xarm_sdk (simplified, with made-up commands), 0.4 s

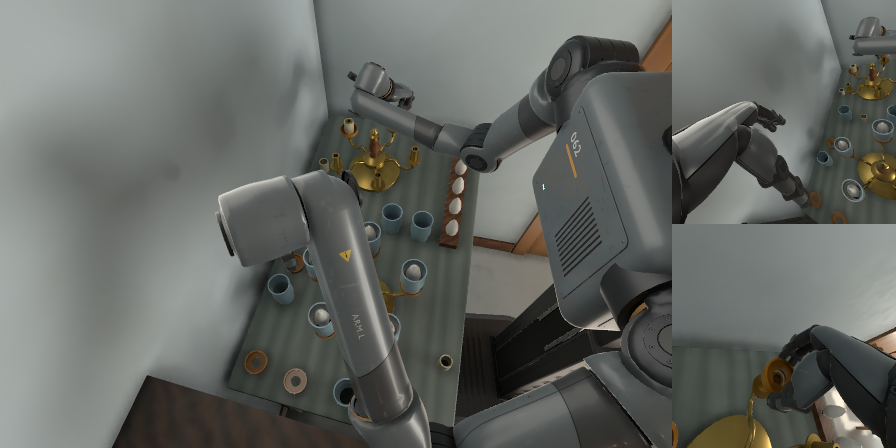R 360 -601 159, -2 0 -100, -73 -68 2, 51, tips 16 12 124, 27 79 124, 6 79 125, -13 42 57. L 559 48 524, 0 -1 -100, -62 78 -1, 96, tips 17 13 122, 29 -106 123, 6 -107 125, -13 -40 67. Base. Camera 394 319 1018, 12 -51 -86, -99 -9 -8
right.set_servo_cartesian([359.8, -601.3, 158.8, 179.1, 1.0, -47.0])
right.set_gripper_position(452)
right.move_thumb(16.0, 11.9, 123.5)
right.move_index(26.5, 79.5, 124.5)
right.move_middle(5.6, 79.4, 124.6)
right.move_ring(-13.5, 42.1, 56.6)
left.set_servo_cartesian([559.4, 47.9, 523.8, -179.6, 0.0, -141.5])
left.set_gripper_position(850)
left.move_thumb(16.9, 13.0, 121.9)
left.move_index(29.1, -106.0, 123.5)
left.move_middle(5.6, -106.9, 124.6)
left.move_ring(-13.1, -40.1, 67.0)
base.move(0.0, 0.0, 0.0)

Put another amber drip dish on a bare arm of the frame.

right.set_servo_cartesian([359.5, -601.4, 149.2, 179.1, 1.0, -47.0])
right.set_gripper_position(319)
right.move_thumb(17.6, 31.3, 121.3)
right.move_index(25.6, 69.1, 123.3)
right.move_middle(5.6, 69.7, 122.5)
right.move_ring(-13.2, 41.3, 57.0)
left.set_servo_cartesian([559.0, 48.2, 523.9, -179.6, 0.0, -141.5])
left.move_thumb(16.9, 12.7, 122.0)
left.move_ring(-12.9, -40.2, 66.9)
base.move(-0.1, 0.0, 0.0)
